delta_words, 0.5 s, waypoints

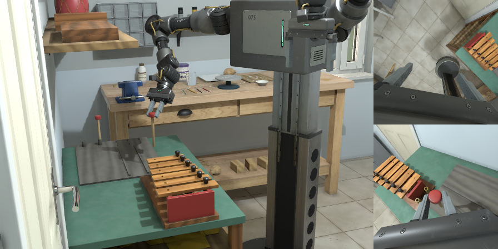R -159 496 1785, -35 69 -63, -88 0 48, 31. L 323 197 1163, 0 100 0, -72 0 70, 110. Base. Camera 740, -1 29 96, 100 3 0

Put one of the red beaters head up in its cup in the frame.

R right 83 down 8 near 61 ccw 16 close 6 L right 0 B500500500
